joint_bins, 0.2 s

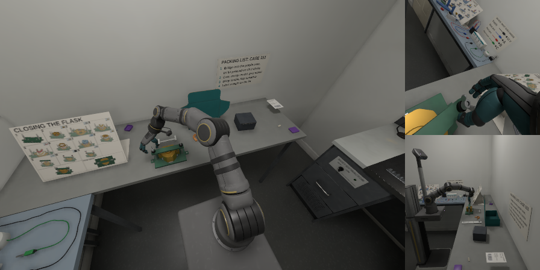R joints 4 54 37 67 10 62 -90, 508 257 114, 0 1 -100, -27 96 1, 44, tips 13 11 104, 17 67 106, 4 68 106. Torso joints 584. Base. Camera 15 134 705, 63 -21 -74, -32 -95 0

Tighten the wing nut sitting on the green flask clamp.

127 125 128 133 128 125 131 138 128 128 128 128 128 128 128 128 128 128 128 128 128
